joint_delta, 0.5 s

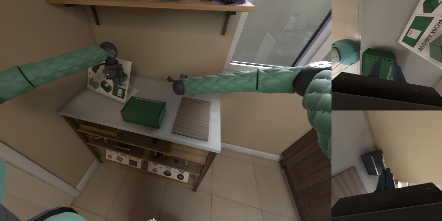R joints 89 23 -110 97 14 -76 17, 942 -1 178, 92 -11 -37, 37 -5 93, 0. L joints 77 60 -77 101 83 -93 -58, 785 402 202, 0 0 -100, 99 -14 0, 28. Torso joints 768. Base. Camera 147 15 670, 70 10 -70, 15 -99 0

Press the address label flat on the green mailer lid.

R489428491563463355550499 L500499500500499500501500 B500500500
